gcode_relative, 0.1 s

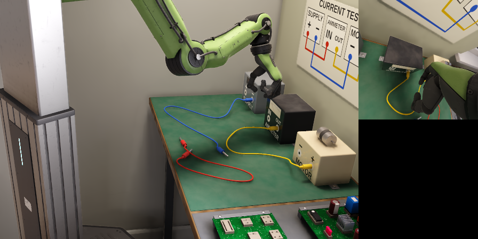R 477 -340 157, -29 22 -93, 42 -85 -33, 12, tips 17 28 106, 18 67 108, 6 43 74, -10 41 66. Base. Camera -579 -1092 670, 62 65 -43, 74 -67 4

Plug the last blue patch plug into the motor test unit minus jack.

G91 G1 X-3.2 Y1.8 Z-1.4 A0.4 B1.9 C5.8 S12.5
